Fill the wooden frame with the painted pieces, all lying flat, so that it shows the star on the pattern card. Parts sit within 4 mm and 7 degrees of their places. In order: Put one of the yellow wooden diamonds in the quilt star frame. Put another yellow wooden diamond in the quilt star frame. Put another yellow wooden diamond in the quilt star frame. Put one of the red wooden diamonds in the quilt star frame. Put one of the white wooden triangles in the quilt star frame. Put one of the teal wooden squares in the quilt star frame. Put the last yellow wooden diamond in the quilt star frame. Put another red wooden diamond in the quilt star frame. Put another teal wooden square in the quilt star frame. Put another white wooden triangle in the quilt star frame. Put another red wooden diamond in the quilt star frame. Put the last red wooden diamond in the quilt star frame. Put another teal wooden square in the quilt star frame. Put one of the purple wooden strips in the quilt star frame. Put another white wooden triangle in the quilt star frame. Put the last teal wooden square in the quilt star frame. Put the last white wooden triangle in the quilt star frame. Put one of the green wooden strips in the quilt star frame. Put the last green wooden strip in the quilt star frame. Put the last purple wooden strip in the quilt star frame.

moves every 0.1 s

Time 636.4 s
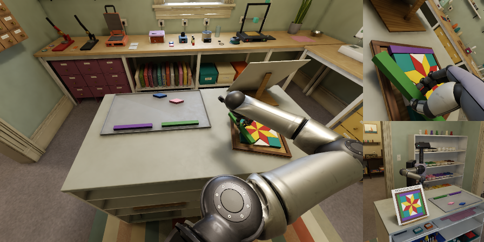C547 R570621360500600500596500527017t513525604i519554605m505554605r491536547e585568288 E450547

R580500488500524500500
R579500488500523499500
R574501489500522499500t500512496r500501500
R566502490500520499500
R552503492500516499500
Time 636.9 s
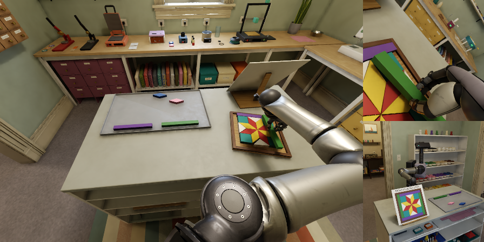C547 R603622355500600500600500493017t512525604i519554605m505554605r491536547e587568281 E450547

R538504494500511499500
R521503496500506499500
hold
hold
hold
